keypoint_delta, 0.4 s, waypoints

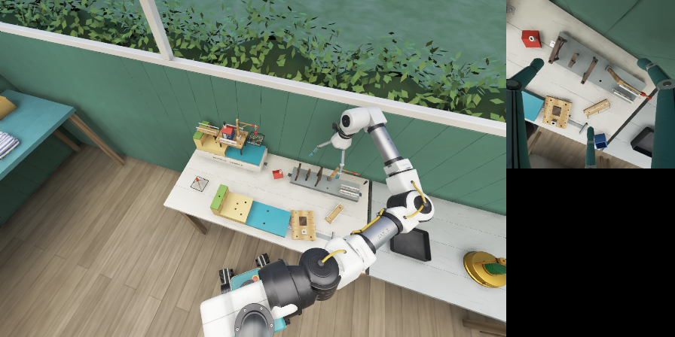R 381 857 549, 0 100 0, 95 0 -31, 175, tips 0 -96 200, 83 48 200, -83 48 200. Base. Camera 1103, 0 86 51, 100 1 0

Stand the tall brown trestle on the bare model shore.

R501555499527500491472499509t500518500i485491500m515491500 B500500500
